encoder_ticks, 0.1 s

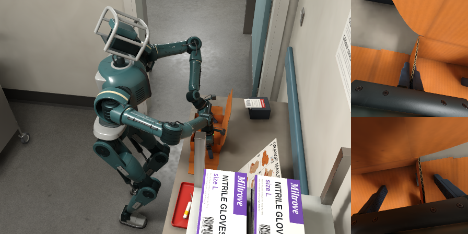R joints 88 21 -114 90 -102 61 -112, 496 -71 16, 19 2 -98, 10 -99 0, 110. L joints 92 32 -128 113 -150 61 -69, 489 138 27, 63 0 -78, 2 -100 1, 3. Torso joints 366. Base. Camera 606 -1357 1410, -17 72 -67, 98 20 -3
3053,2287,750,3067,885,2742,777,110,3097,2415,593,3338,343,2743,1261,3,366,0,0,2048

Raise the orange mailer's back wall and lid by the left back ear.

3037,2282,742,3048,884,2733,773,110,3081,2408,587,3299,346,2712,1251,4,364,0,0,2048
